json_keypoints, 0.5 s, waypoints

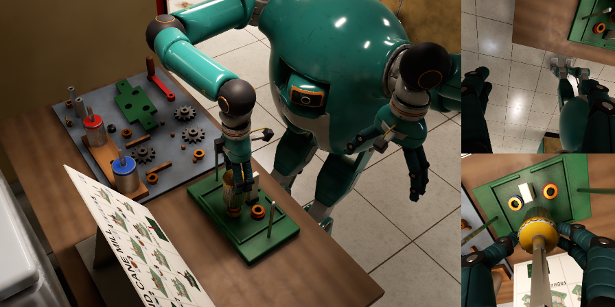R 452 67 156, 0 1 -100, 39 92 0, 47, tips 0 -32 145, 12 31 146, -12 32 146. L 324 333 306, 0 0 -100, 0 -100 0, 126, tips 0 75 145, 12 -74 147, -12 -74 147. Base. Camera 926 521 928, -49 -48 -73, -72 70 2
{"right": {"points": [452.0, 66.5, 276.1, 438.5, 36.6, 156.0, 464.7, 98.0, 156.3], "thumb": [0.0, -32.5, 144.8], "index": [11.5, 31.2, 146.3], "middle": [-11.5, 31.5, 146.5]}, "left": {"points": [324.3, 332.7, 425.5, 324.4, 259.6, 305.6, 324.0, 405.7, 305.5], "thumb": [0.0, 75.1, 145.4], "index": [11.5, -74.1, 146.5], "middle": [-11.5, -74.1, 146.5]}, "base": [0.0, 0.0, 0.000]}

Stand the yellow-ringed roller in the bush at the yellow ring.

{"right": {"points": [449.5, 65.3, 274.2, 440.3, 43.6, 153.7, 461.2, 91.4, 154.8], "thumb": [0.0, 0.1, 132.4], "index": [11.5, 6.1, 138.7], "middle": [-11.5, 4.7, 138.2]}, "left": {"points": [323.5, 332.5, 425.6, 323.7, 259.4, 305.6, 323.2, 405.5, 305.6]}}
